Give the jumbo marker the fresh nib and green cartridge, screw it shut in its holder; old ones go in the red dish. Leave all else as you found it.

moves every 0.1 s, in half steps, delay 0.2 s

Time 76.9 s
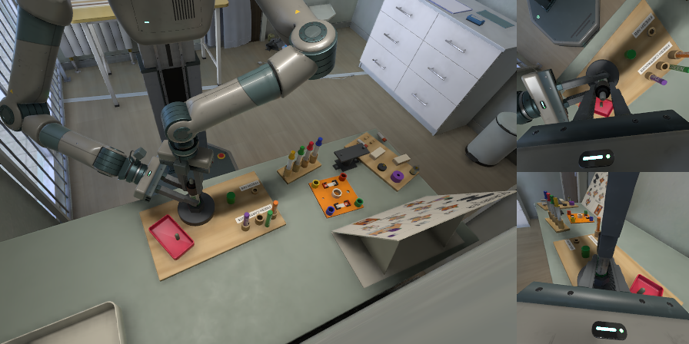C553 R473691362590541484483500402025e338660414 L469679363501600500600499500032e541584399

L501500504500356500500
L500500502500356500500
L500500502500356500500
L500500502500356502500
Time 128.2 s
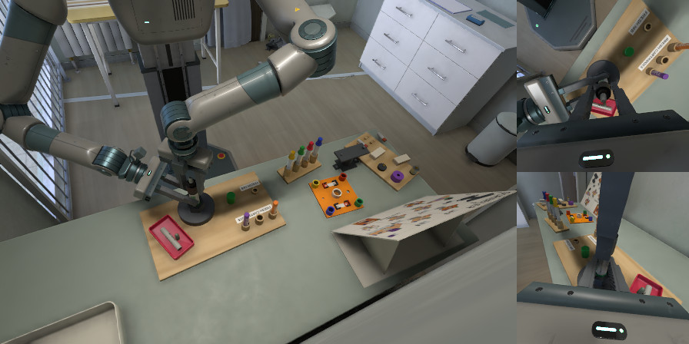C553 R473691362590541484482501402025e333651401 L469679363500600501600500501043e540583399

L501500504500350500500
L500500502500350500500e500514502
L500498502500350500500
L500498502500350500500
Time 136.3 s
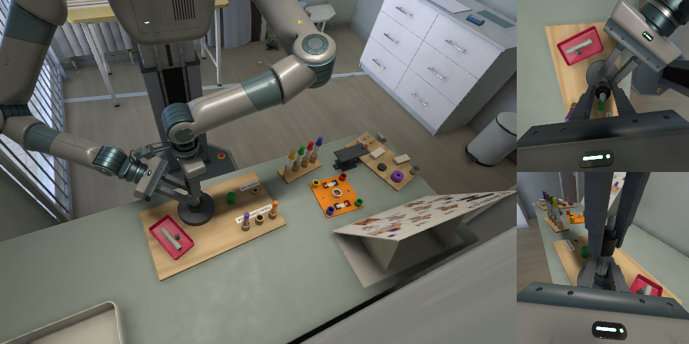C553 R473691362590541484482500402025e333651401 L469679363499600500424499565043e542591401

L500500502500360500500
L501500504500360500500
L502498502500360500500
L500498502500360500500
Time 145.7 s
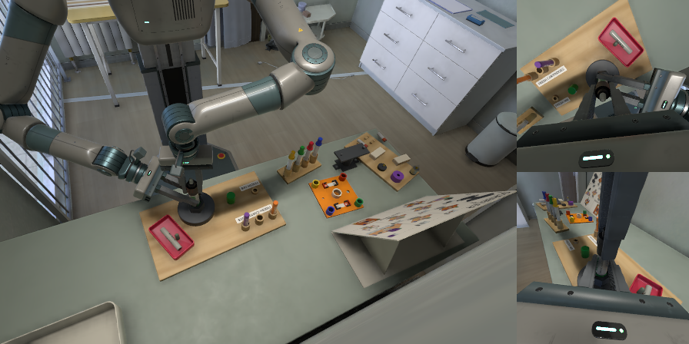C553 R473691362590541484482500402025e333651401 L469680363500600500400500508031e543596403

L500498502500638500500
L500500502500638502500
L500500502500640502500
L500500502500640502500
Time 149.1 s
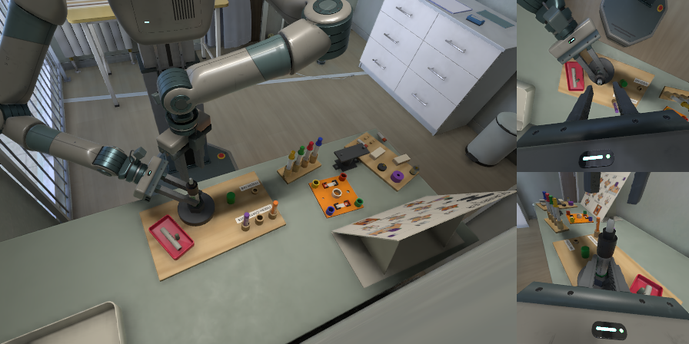C553 R473691362590541484482500402026e333651401 L473658365501600500541499591048e547570401

L583498533500358500500e568496543
L583498535500356500500
L581502533500356500500
L573512531502356500500
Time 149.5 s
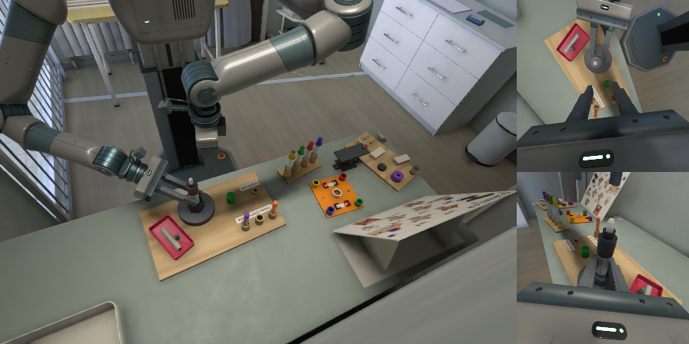C553 R473691362590541484482500402026e333651401 L487657370500600500455500589048e558569408

L558526525502358500500
L539548517502358498500
L519566509500358498500e512548511
L507580505500356498500e500554502
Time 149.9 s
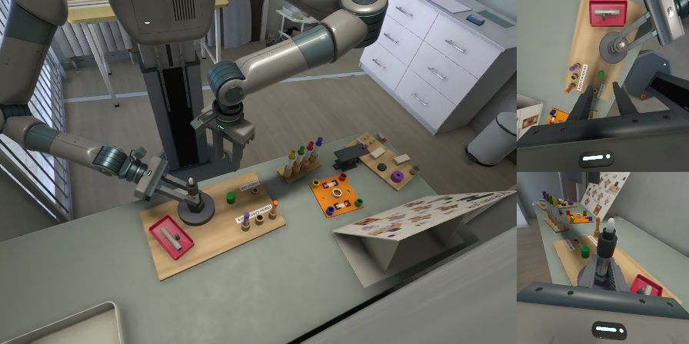C553 R473691362590541484482500402026e333652401 L496660373499600501408499540048e567572415

L503586504500356498500
L500588502500356498500
L500588502500358500500
L500588502498358500500
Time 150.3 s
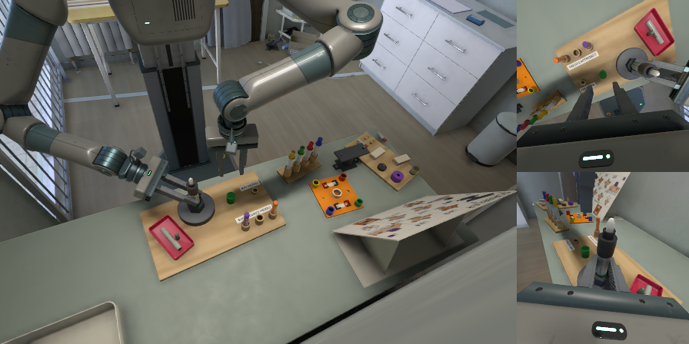C553 R473691362590541484482500402026e333652401 L497676374500600501412500453048e566582415

L500586502498358500500
L500584502498362498500e490578513
L500576502500372498500e485574512
L500560502500400498500e489556512
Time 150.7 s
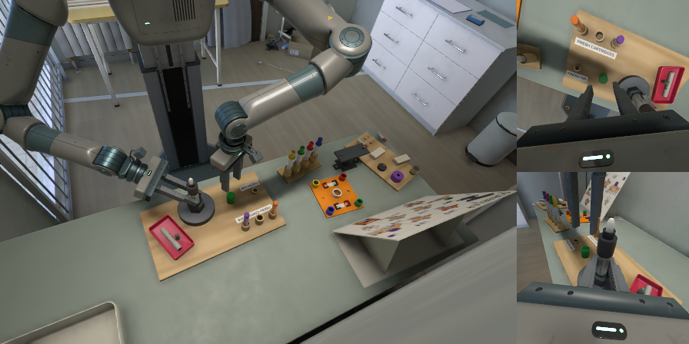C553 R473691362590541484482500402026e333652401 L497688373499600500461500408048e566595417

L500542502500430500500e493540509
L500522502498460500500
hold
hold
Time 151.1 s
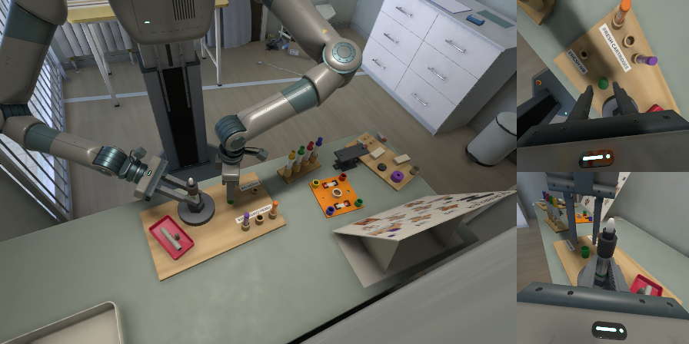C553 R473691362590541484482500402026e333651401 L497697373499600500509500400048e564603419

hold
hold
L500506502
L502514502
L500530500
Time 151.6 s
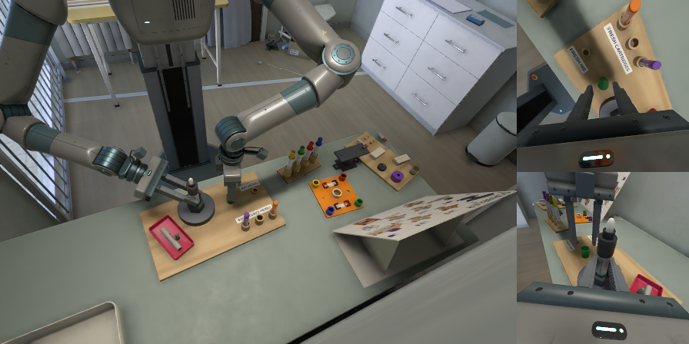C553 R473691362590541484482500402026e333651401 L497697373499600500510500401048e564603419

L500540500500500498500
L500548500
L500548502
L500540502
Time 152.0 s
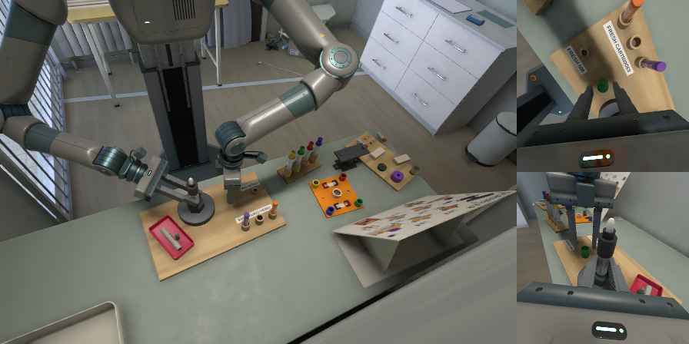C553 R473691362590541484482500402026e333651401 L497703373500600500510500401048e562607419

L500528502
L500516502
L500506502500500500500
hold
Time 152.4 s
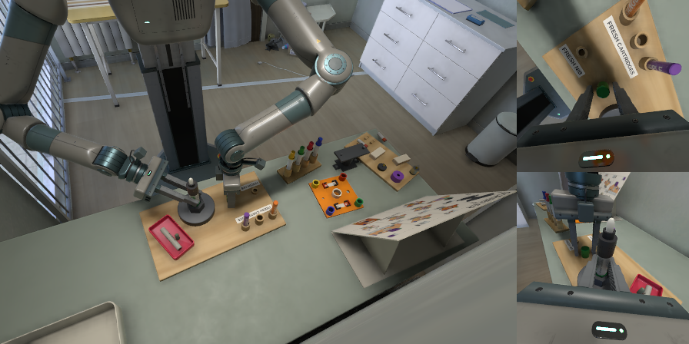C553 R473691362590541484482500402026e333651401 L497709373500600500510500401048e561610420

L500498502500500500460
L500498502500500500460
L500498502500500500460
L500498502500500500490
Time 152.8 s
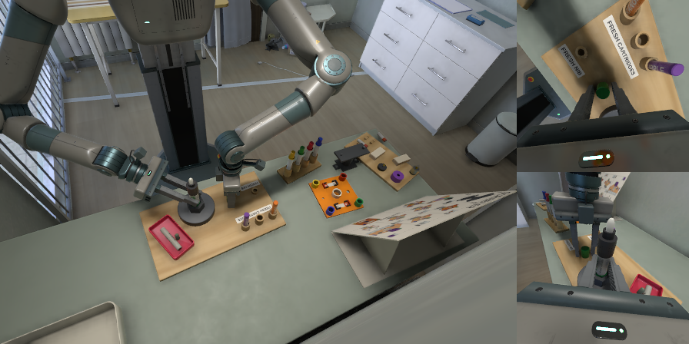C553 R473691362590541484482500402026e333651401 L497709373500600500510500401028e561611420

L500498502500500500490
L500498502500500500490
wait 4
L500486502
L498470500
L494438499500502500500
L490412497e510448485
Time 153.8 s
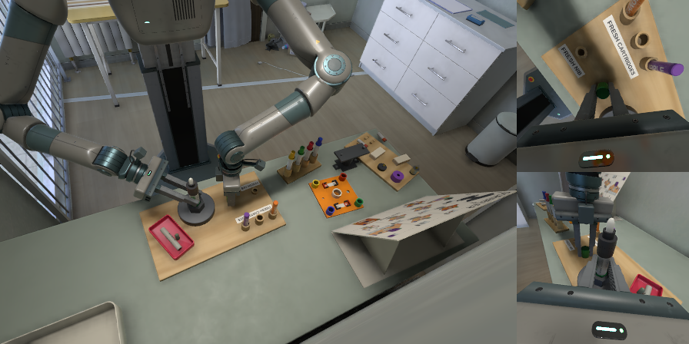C553 R473691362590541484482500402026e333651401 L497708373500600500510500401028e561610419

L483388496500504500500e509430479
L479376495500504500500
L477368493500506500500
L475366493
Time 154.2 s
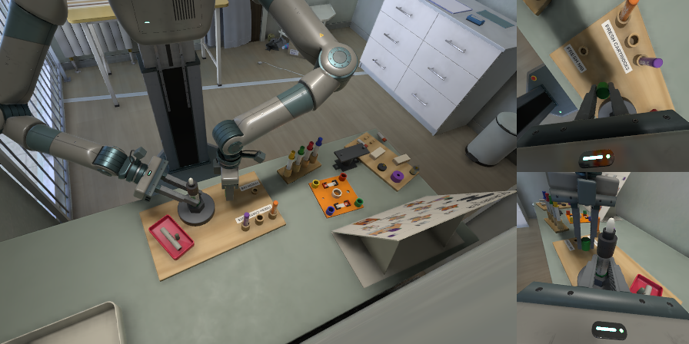C553 R473691362590541484482500402026e333651401 L494692372500600500509500400028e563600417

L475366493500506502500
L473368494
L468374490500506502500e482428474
L460388487502506500500e474428469
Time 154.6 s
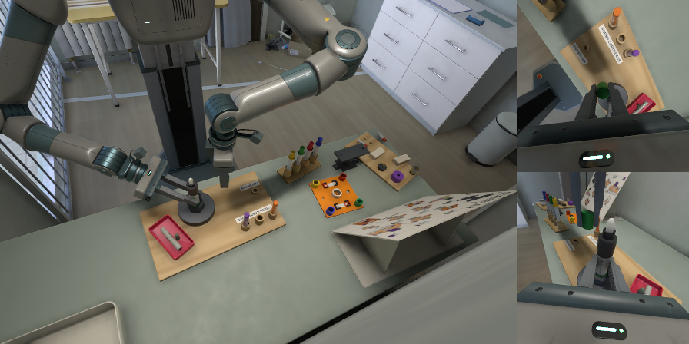C553 R473691362590541484482500402026e333651401 L491673371500600499506499400028e563589414

L443420479e450452458
L424458474500504500500e431476451
L413498471500504500500
L415526471498504500500
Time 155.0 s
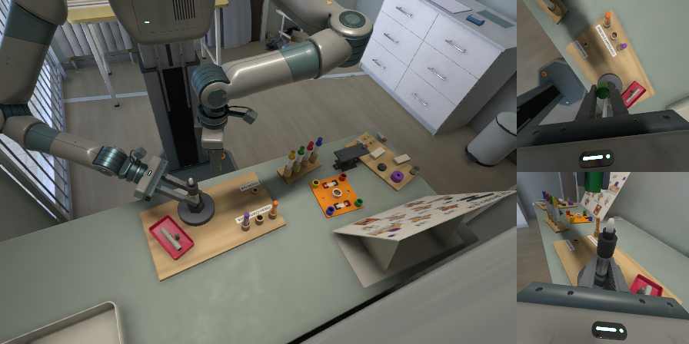C553 R473691362590541484482500402026e333651401 L482656368500600500503500400028e556580408

L437542478
L458546486498502500500
L481536494
L492526499
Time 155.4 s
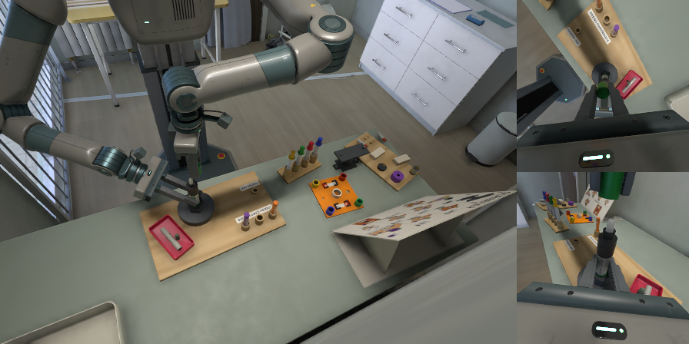C553 R473691362590541484482501402026e333651401 L471660363500600500501500400028e546583402

hold
hold
hold
hold
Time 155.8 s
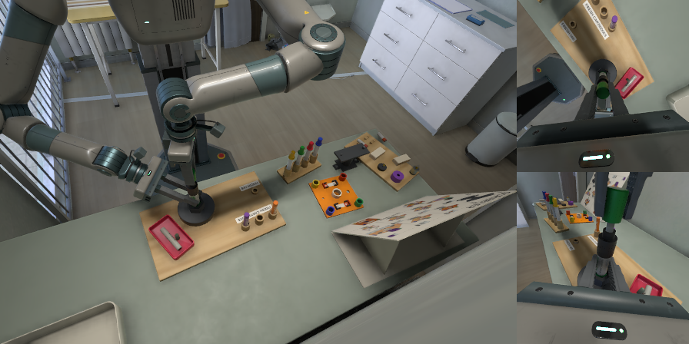C553 R473691362590541484482500402026e333651401 L469665363500600500501500400028e544585401

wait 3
L503498504
hold
hold
L501502504
L500506502
L500514502500506500500
L500520502500512500500
